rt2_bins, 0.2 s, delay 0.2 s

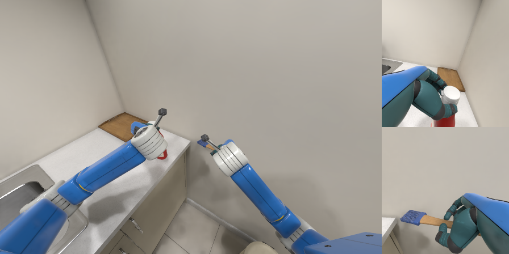R 521 -136 1042, 47 32 -82, 58 -82 1, 4, tips 18 34 106, 18 61 108, 6 45 63. L 584 138 1136, 78 -25 -57, -31 -95 0, 32, tips 15 -23 124, 20 -71 126, 4 -68 125. Base. Head -3 38. Camera 138 -4 1479, 79 -4 -61, -5 -100 0

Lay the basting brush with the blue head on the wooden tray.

0 128 128 128 128 128 128 254 128 128 128 128 128 128 128 128 128 128 128 128 128 128 128 210 128 128 128 128 128 128 128 128 128 128 128 128 128 128
